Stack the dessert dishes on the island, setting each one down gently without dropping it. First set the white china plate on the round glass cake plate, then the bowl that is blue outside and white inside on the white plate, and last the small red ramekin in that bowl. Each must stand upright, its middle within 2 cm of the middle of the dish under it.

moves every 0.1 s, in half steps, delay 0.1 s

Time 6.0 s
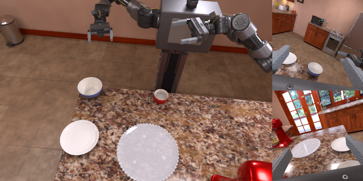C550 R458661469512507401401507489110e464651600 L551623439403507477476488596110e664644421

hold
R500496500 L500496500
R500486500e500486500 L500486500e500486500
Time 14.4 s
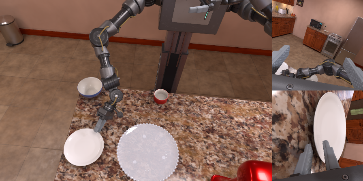C550 R457734370456557431469418452022e458655465 L551587438403507477476488596110e664608421

R500510500
R500510500
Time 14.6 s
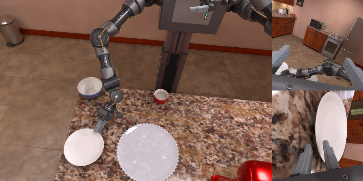C550 R457735370456557431469418452021e459656465 L551587439403507477476488596110e664608421

R500500500
hold
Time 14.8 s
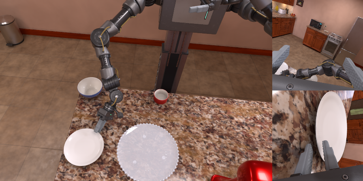C550 R457735370456557431469418452022e459656464 L551587439403507477476488596110e664608421

hold
hold
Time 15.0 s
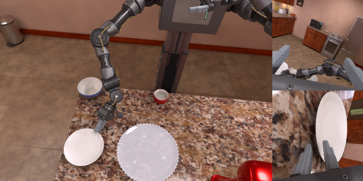C550 R457735370456557431469418452022e458655465 L551587438403507477476488596110e664608421

hold
hold
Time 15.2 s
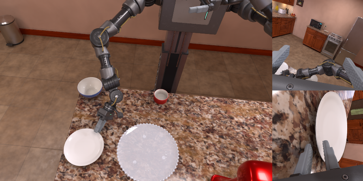C550 R457735370456557431469418452022e459656465 L551587439403507477476488596110e664608421

R496500491
R491498485
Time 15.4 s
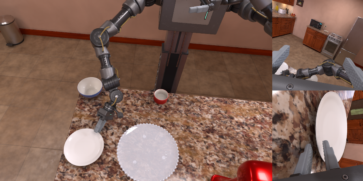C550 R457735370456557431469418452022e459656464 L551587439403507477476488596110e664608421

R488498481
R491500485
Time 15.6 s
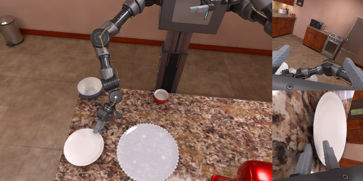C550 R456735368456557431469418452022e460656464 L551587438403507477476488596110e664608421

R496500491
hold
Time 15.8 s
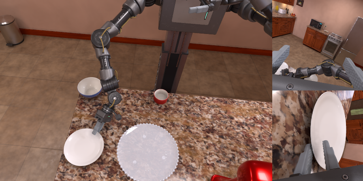C550 R455735367456557431469418452022e460656463 L551587438403507477476488596110e664608421

hold
hold
R499500502500500500478
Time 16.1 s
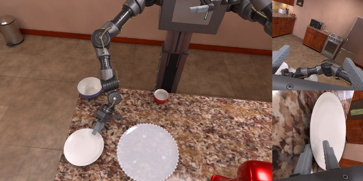C550 R455735367456557431469418452022e460656463 L551587438403507477476488596110e664608421

hold
hold
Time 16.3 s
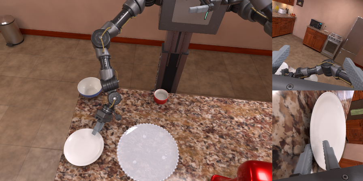C550 R455735367456557431469418452022e460656463 L551587438403507477476488596110e664608421

hold
hold
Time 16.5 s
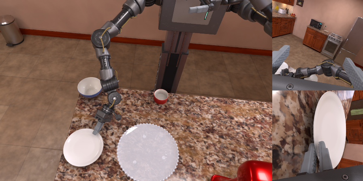C550 R455735367456557431469418452004e460656463 L551587438403507477476488596110e664608421

hold
R501496498
R504480498
